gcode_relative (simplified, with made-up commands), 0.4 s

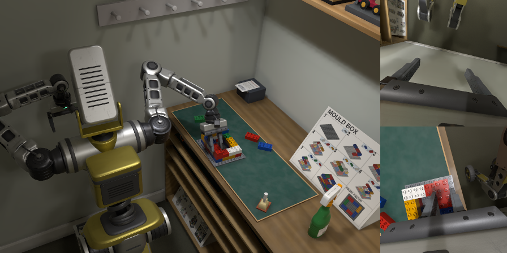R 31 -488 73, -41 2 -91, 6 100 0, 31. L 333 73 175, 0 0 -100, 0 100 0, 110. Base. Camera -1031 235 1216, 68 -38 -63, -46 -89 3

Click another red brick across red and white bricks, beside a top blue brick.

T1 G91 G1 X-0.6 Y0.1 Z0.4 A0.0 B0.1 C0.1 S45.6
